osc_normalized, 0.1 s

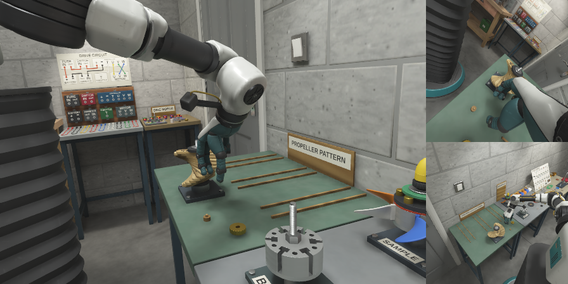R 312 -467 110, -3 0 -100, 38 93 -1, 46, tips 15 16 124, 24 77 125, 6 79 125, -10 40 66, -22 39 60. Base. Camera -148 -867 322, 74 63 -22, 64 -77 -7

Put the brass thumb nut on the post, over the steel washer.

[-0.027, -0.090, -0.090, -0.005, -0.006, -0.052, 0.17, 0.006, 0.018, 0.000, 0.000, -0.008, 0.000, 0.000, 0.000, 0.000, 0.000, 0.000, 0.000, -0.005, 0.000, -0.007, 0.000, 0.000, 0.000]
